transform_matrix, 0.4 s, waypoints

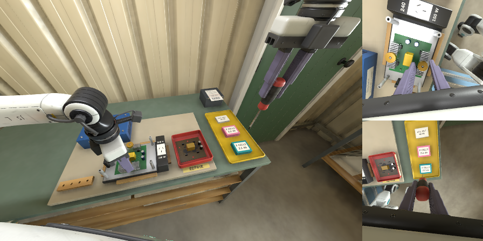R 485 -202 309, 0 0 -100, 8 -100 0, 29. L 318 229 85, 0 0 -100, -72 -69 0, 37. Base. Head 8 45. Camera 151 11 498, 70 10 -71, 14 -99 0
right matrix: 0.997 0.081 0.000 0.485 0.081 -0.997 -0.002 -0.202 0.000 0.002 -1.000 0.309; gripper: 0.029
left matrix: 0.694 -0.720 -0.004 0.318 -0.720 -0.694 0.002 0.229 -0.004 0.001 -1.000 0.085; gripper: 0.037
base: 0.000 0.000 0.000
head: 0.138 0.787

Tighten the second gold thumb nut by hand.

right gripper: 0.000
left matrix: 0.989 0.148 -0.004 0.317 0.148 -0.989 -0.003 0.229 -0.005 0.002 -1.000 0.085
